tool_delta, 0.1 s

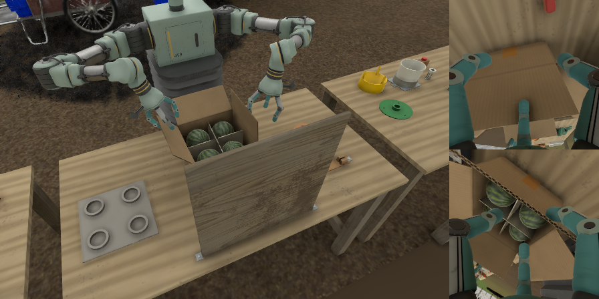R -227 694 792, 43 90 -8, -35 25 90, 67, tips 0 -41 147, 38 20 147, -35 20 146. L 140 706 859, -19 97 -14, 68 2 -73, 99, tips 0 58 147, 50 -29 147, -49 -29 147. Base. Camera 921, -2 73 68, 100 2 0

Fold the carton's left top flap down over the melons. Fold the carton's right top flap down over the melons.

R445503505498520497499t500500500i498500500m500500500 L450488519499517506502t500500500i500500500m497499499 B500500500
